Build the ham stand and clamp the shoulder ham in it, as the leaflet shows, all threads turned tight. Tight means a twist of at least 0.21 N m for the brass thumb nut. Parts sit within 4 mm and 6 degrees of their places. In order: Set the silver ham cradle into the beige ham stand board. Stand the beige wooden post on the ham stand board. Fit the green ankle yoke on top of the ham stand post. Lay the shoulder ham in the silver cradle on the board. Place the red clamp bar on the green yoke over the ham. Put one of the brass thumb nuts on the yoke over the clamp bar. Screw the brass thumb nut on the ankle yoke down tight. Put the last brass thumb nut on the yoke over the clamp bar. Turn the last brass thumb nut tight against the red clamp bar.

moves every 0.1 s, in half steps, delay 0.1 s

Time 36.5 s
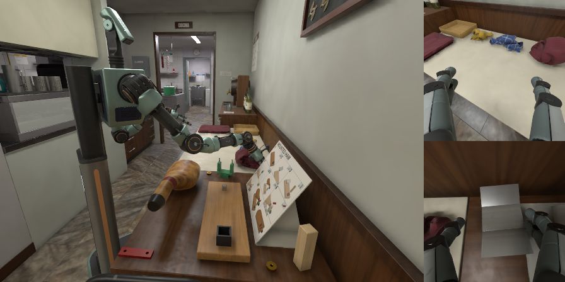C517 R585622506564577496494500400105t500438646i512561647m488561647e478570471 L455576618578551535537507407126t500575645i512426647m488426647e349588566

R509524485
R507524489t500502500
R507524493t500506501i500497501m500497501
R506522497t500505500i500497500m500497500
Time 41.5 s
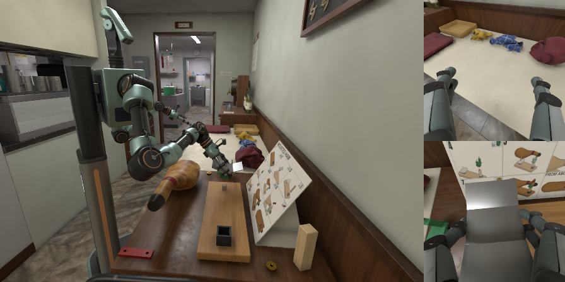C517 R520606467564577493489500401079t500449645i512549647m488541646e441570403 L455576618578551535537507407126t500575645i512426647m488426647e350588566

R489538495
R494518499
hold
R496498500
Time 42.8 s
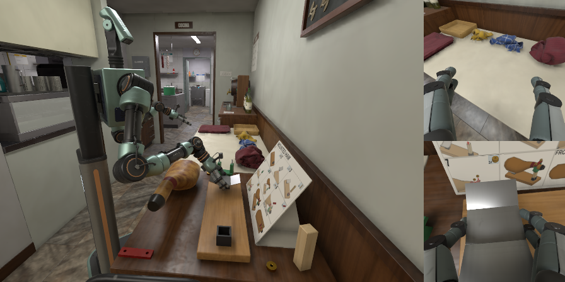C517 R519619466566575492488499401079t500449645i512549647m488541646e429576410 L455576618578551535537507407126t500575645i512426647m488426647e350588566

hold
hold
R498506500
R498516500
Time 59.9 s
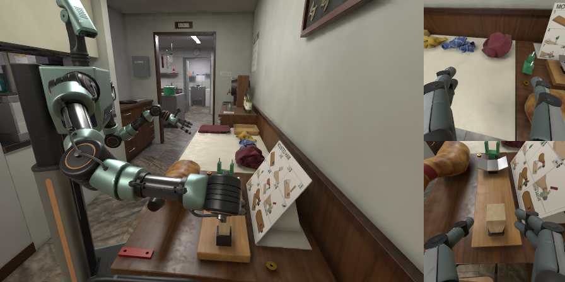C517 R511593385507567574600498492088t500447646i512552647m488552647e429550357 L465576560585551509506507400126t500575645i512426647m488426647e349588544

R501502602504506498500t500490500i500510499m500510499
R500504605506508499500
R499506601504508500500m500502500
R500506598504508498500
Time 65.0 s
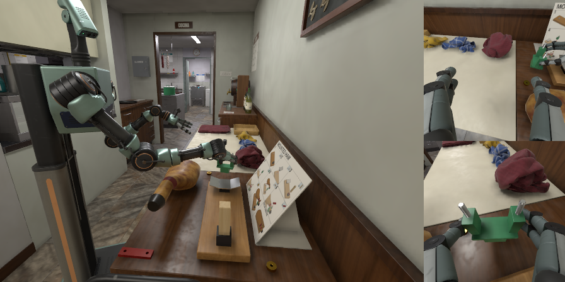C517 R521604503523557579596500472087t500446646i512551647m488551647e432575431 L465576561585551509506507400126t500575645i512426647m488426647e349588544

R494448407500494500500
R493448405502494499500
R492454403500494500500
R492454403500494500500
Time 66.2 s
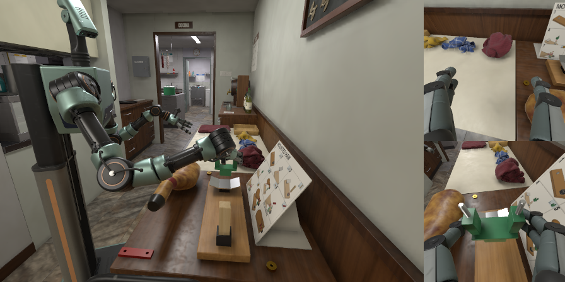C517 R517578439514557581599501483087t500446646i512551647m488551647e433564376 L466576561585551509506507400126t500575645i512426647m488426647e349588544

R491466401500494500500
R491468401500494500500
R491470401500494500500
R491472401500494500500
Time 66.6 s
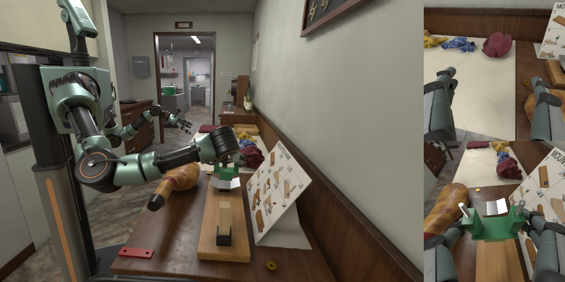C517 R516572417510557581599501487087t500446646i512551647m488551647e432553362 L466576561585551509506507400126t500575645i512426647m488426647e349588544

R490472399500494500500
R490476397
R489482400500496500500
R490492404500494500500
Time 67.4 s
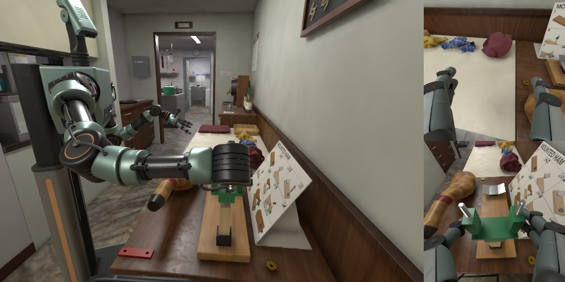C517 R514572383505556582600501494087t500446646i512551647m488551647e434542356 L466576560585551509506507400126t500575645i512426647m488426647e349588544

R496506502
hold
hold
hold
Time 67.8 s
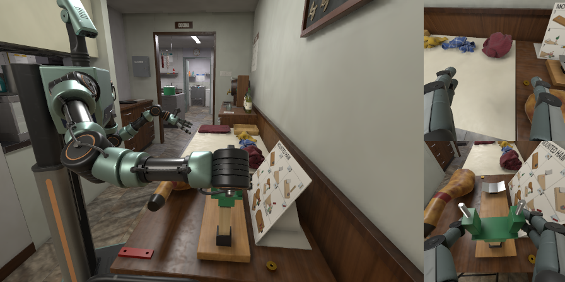C517 R514574383506557582600500493087t500446646i512551647m488551647e433543356 L466576560585551509506507400126t500575645i512426647m488426647e349588544

hold
hold
R495494502
R493492505
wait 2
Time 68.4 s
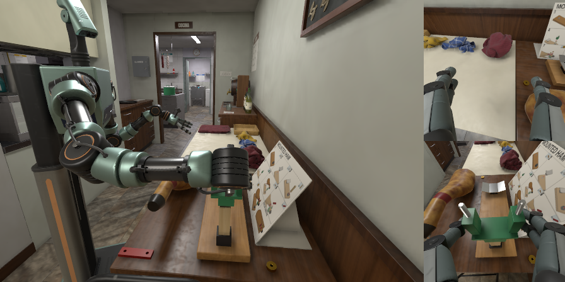C517 R513573383506558582600500493087t500446646i512551647m488551647e433543356 L466576561585551509506507400126t500575645i512426647m488426647e349588544

hold
R494502501502500499500
R492510501
R494512501
R496508502
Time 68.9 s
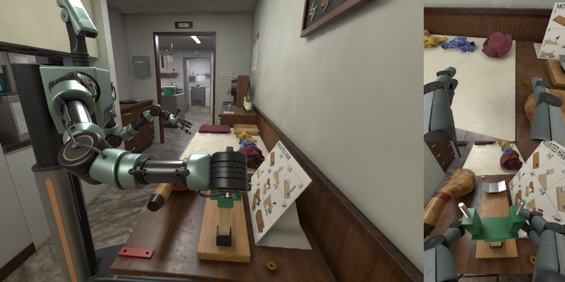C517 R513576383506557582600500493087t500446646i512551647m488551647e432544356 L466576560585551509506507400126t500575645i512426647m488426647e349588544

R496506502
R496506502
hold
hold
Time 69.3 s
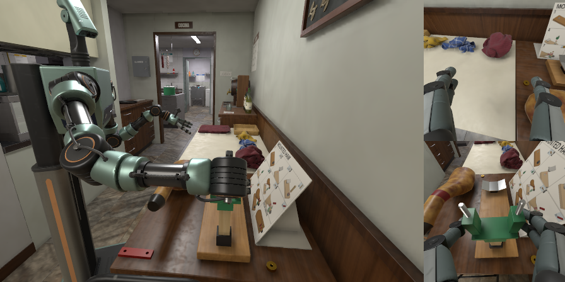C517 R513578383506557582600500493087t500446646i512551647m488551647e432544356 L466576561585551509506507400126t500575645i512426647m488426647e349588544

hold
R496510502
R496524502
R496520502
R496508502t500527498i500477498m500477498
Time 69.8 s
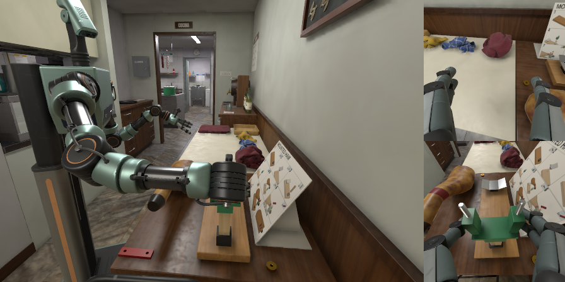C517 R513582383506557582600500493087t500446646i512551647m488551647e433546358 L466576561585551509506507400126t500575645i512426647m488426647e349588544

Rt500509500i500492500m500492500
R496498502t500499500i500501500m500501500
Rt500498500i500502500m500502500
R496498502t500497500i500503500m500503500
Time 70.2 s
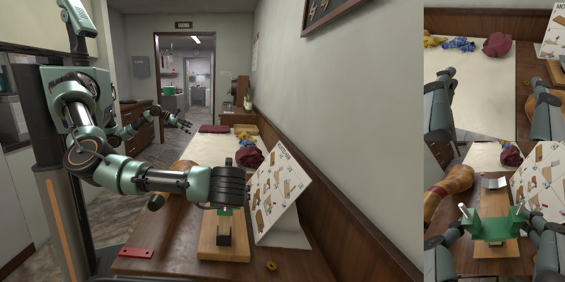C517 R513583383506557582600500493091t500444645i512552647m488552647e433546358 L465576561585551509506507400126t500575645i512426647m488426647e349588544

Rt500497500i500504500m500504500
Rt500491500i500511500m500511500
Rt500493500i500509500m500509500
hold
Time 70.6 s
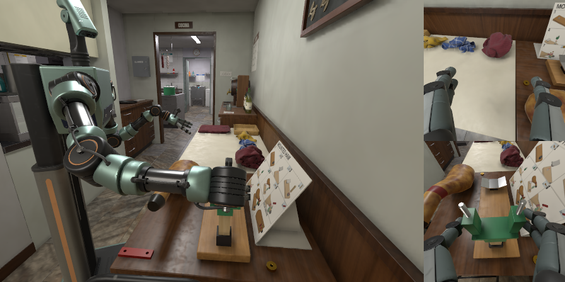C517 R513583383506557582600500493108t500436645i512561647m488561647e433546358 L465576561585551509506507400126t500575645i512426647m488426647e349588544

Rt500499500 Lt500503499i500497499m500497499
Lt500512493i500488494m500488494
Lt500521486i500479487m500479487
Lt500523482i500476484m500476484
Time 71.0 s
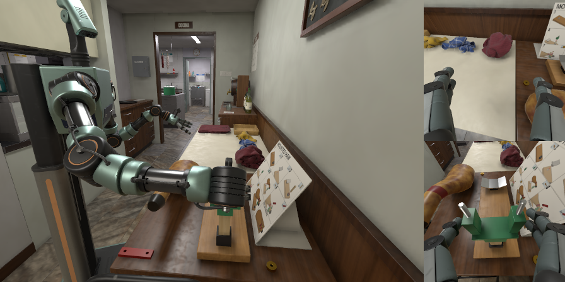C517 R513583383506557582600500493110t500435645i512563647m488563647e433546358 L465576561585551509506507400126t500585640i512416642m488416642e349588544

Lt500517486i500481487m500481487
Li500489492m500489492
hold
hold
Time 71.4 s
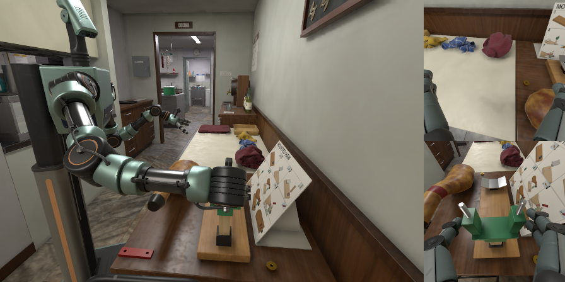C517 R513583383506557582600500493110t500435645i512563647m488563647e433546358 L465576561585551509506507400126t500602626i512398629m488398629e349588544

R495486483t500498500i500503500m500502500
R494472466m500503500
R495466459t500498500
R495470463
R495482478
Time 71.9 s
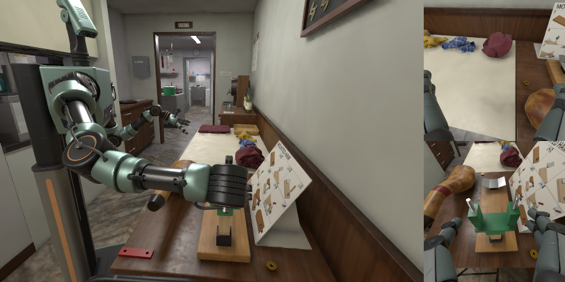C517 R512578376506557582600500493115t500433645i512566647m488566647e434542357 L465576560585551509506507400126t500602626i512398629m488398629e349588544

hold
hold
R496496502
B500500499
B501500492
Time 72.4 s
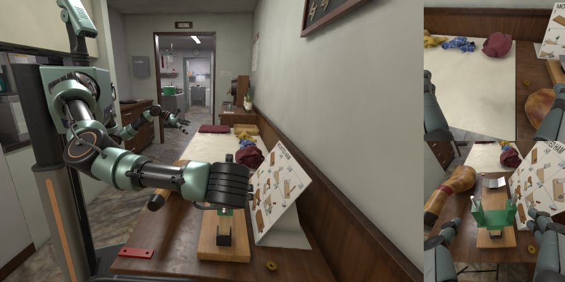C517 R512576374506557582600500493116t500433645i512566647m488566647e435541356 L466576561585551509506507400126t500602626i512398629m488398629e349588544

B502500480
B503499465
B505499452
B506499442
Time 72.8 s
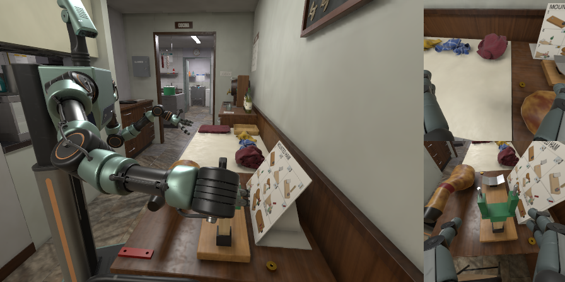C517 R505576362512557581599500485116t500433645i512566647m488566647e425541349 L474576552586551502499507400126t500602626i512398629m488398629e359588544

B506499434
B507498430
R497496502 B507498428
B507499430
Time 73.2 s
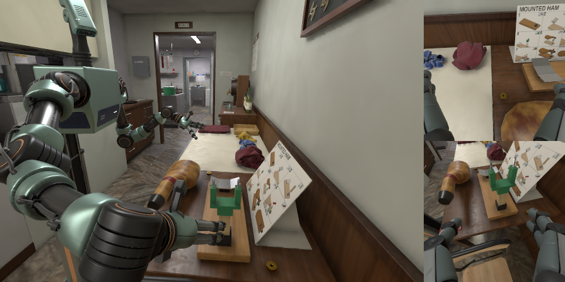C517 R484576334528557577594500466116t500433645i512566647m488566647e402541337 L492576526584551485478507403126t500602626i512398629m488398629e378588541

B506499434
B506499442
B504499454
B503499467
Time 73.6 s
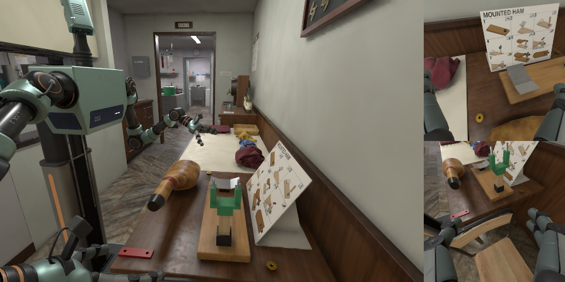C517 R460576311543557570586500448116t500433645i512566647m488566647e381541330 L503576498580551469460507409126t500602626i512398629m488398629e394588536

B502500481
hold
R499496504500500500500
hold
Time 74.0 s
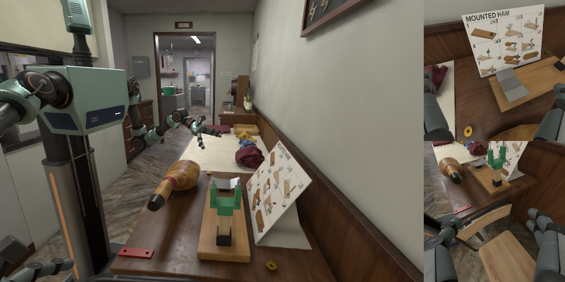C517 R453576306546557568583500444116t500433645i512566647m488566647e377541330 L506576491578551465456507411126t500602626i512398629m488398629e397588535

hold
hold
R521502525494494495500t500509500i500494500m500494500 L481516523506512505500t500493506i500508505m500508505
R543504549487490491500t500514500i500489500m500488500 L464534546513524512500i500505503m500505503
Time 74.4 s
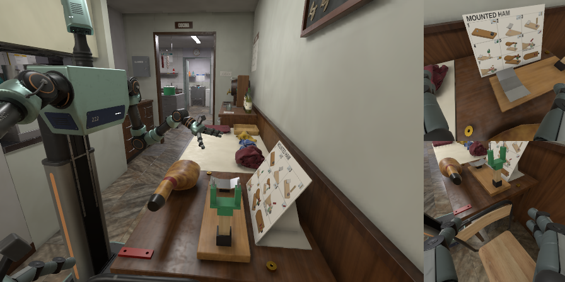C517 R453576307546557568583499444116t500433645i512566647m488566647e377542330 L505576491578552465455507411126t500602626i512398629m488398629e396587541

R547502564485488489500i500489500m500488500 L460542558517530515500i500505503m500505503
R533500566487490491500i500489500m500489500 L467538552514534515500t500494505i500503501m500503501
R523504567490490490500t500504500i500496500m500495500 L467532545515536516500t500494505i500505502m500505502
R515508568491490491500t500503500i500496500m500495500 L466530542515538516500i500505502m500505502
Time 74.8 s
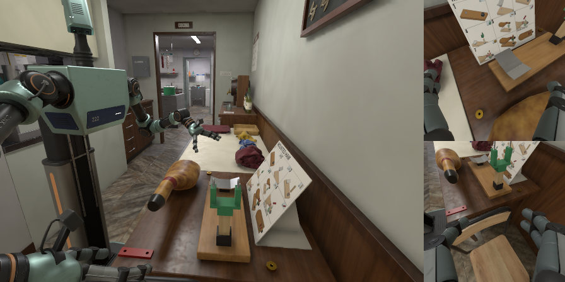C517 R462578320544560566587488453089t500446645i512553647m488553647e374547332 L497585502562564455434511425126t500594633i512405633m488405633e398567575

R511508580490490490500t500495501m500498500 L465534548513544519500i500505503m500505503
R505506591488490489500t500507501i500489500m500489500 L461540556509548521500t500490505i500507504m500507504
R498508600488488489500t500503500i500497500m500499500 L457544563505552521500t500499500i500502502m500502502
R493508601490488490500t500514499i500491500m500490500 L456546564500554520500t500501499
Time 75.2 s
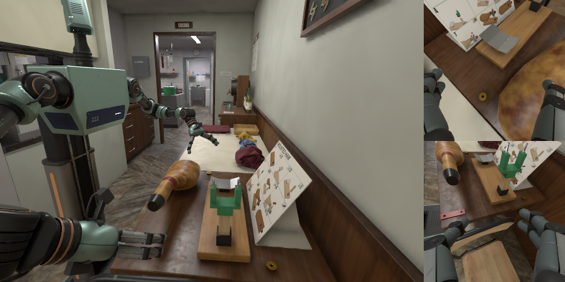C517 R465580338544563564589478461081t500448646i512547647m488546647e365548332 L488594513534576445412506453126t500586638i512412637m488412637e403544591

R488508598490488490500t500501499i500500499m500501500 L454550563493554517500
R481512600488488489500t500498500i500503500m500503500 L448556564483552513500
R476514601488488489500i500505500m500506500 L444562560475546507500
R471514600487488491500t500497500 L441566556473538500500
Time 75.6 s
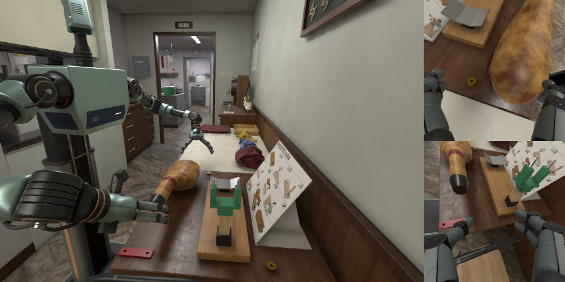C517 R462583360543565563590468472077t500452646i512546647m488546647e357547332 L478606527502573432401493490126t500589636i512411637m488411637e401548589

R465518596487488491500 L448564541473526493500
R459520589487488488500 L456560523475516489500
R459522576488488489500 L470546503484508491500
R460522562490488490500 L483528490495504494500
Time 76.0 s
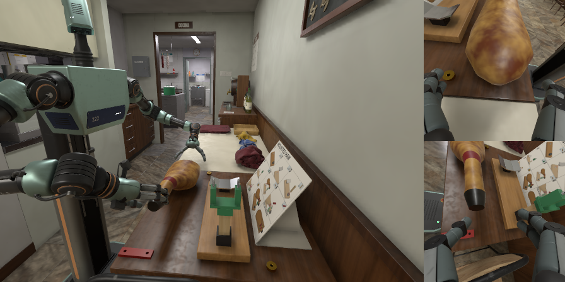C517 R454588381543568559589458484081t500450646i512548647m488549647e350547333 L467620534492558419400498508126t500590636i512411637m488411637e397557584

R466518542490490493500 L493512490500502497500
R475512524494492495500
R487506511
hold
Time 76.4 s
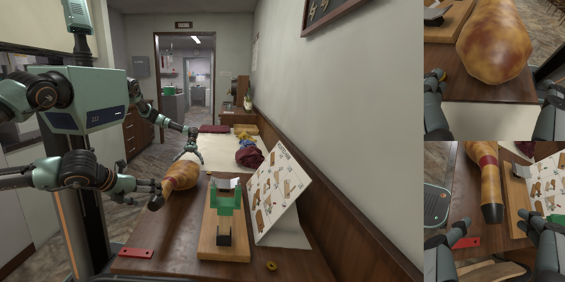C517 R448592389542570558588453492081t500450646i512548647m488549647e347548335 L466623533493557418400500509126t500590636i512411637m488411637e397559583

R497498500500500500500
hold
hold
hold
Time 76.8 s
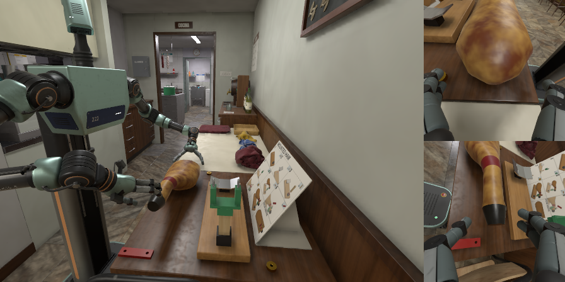C517 R448592390542570558588453492081t500450646i512548647m488549647e347548334 L466623533493557418400500509126t500590636i512411637m488411637e397559583

hold
R500500497 L498498499
R499500494
R498500496 L498498499
L498498499
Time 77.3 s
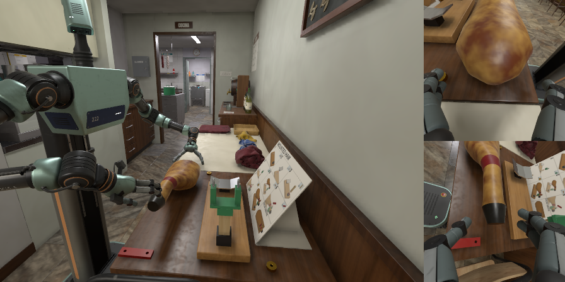C517 R448592389542570558588453492081t500450646i512548647m488549647e347547334 L466622532493557418400500509126t500590636i512411637m488411637e397559583

hold
hold
R507512515 L496512482
R514528528 L493524465
R519530531 L494526461
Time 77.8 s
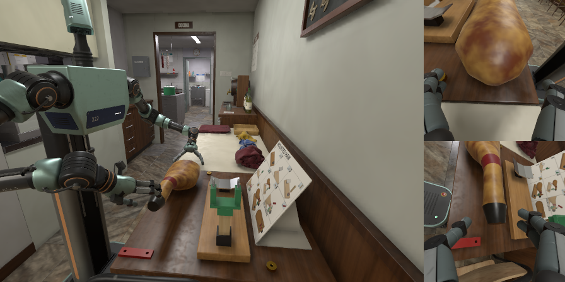C517 R450594391542569558588453492081t500450646i512549647m488549647e348560343 L465625530492557418400500509126t500590636i512411637m488411637e396563580

R517526525 L496522468
R515524523 L495520469
R512524521 L496518472500498500500
R508516516 L495512479
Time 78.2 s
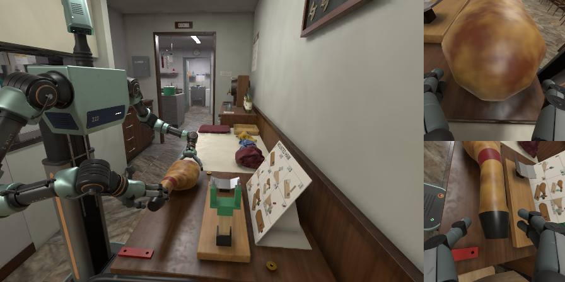C517 R454600397542569558588453492081t500450646i512549647m488549647e351575358 L465630522493557418400500509126t500590636i512411637m488411637e395568574

L497504490
hold
Rt500502500i500499500 Li500501501m500501501
Rt500510500i500491500m500491500 Lt500492506i500509507m500509507
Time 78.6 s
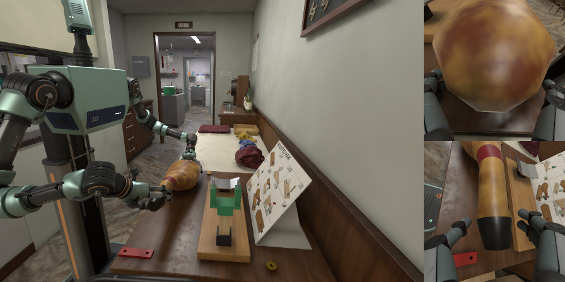C517 R455602398542570558588453492081t500450646i512548647m488549647e352576360 L465631520493557418400500508126t500590636i512411637m488411637e394569573

Rt500513500i500488500m500488500 Lt500489507i500512508m500512508
Rt500510500i500488500 Lt500488507i500513508m500513508
Rt500508500i500488500m500488500 Lt500488505i500503501m500515505
Rt500511500i500488500m500488500 Lm500514503
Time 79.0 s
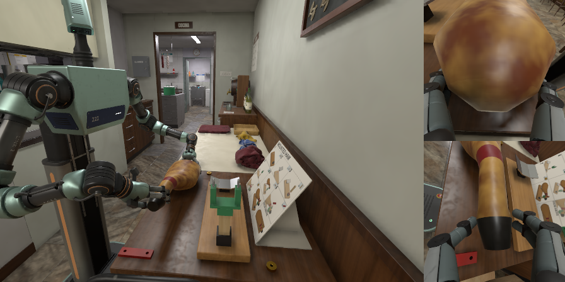C517 R455602398542570558588453492057t500462646i512536647m488537647e352576360 L465631520493557418400500508126t500577643i512419643m488424645e394569573

Rt500501500i500488500m500488500 Lt500494502m500511501
Rt500498500i500500499m500487500 Lt500497501m500512500
Rt500509498i500493498m500496499 Lt500497500i500501500m500511500
R497500500t500524494i500485496m500489496 Lt500495500i500501500m500512500
